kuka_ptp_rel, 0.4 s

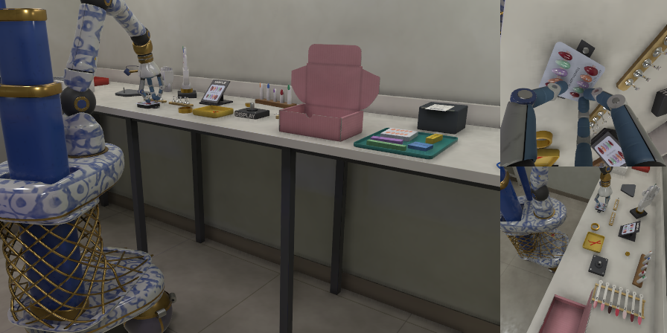R joints 44 12 42 111 -16 50 30, 492 -67 839, 18 -8 -98, 90 -39 20, 19, tips 0 -36 146, 7 4 147, -7 4 147. Torso joints 331. Base. Camera -1297 -922 1153, 92 24 -30, 24 -97 -1

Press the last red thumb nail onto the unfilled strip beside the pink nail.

PTP_REL {A1 -0.07, A2 0.13, A3 -0.03, A4 -0.46, A5 -0.02, A6 0.36, A7 -0.05}
GRIP(17.1)
SET_thumb({thumb_x 0.0, thumb_y 2.8, thumb_z 1.1})
